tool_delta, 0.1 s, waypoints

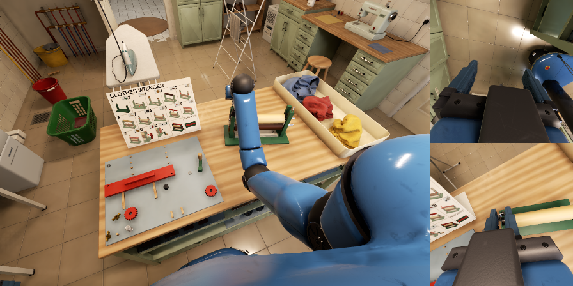R 90 523 675, -2 73 68, 100 0 2, 17. L -729 782 -36, 0 100 0, 94 0 35, 94. Base. Head -21 52. Camera 1624, 0 79 61, 100 0 0

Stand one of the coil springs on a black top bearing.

R479500521500500499492 L500500500 B500500500 E499500
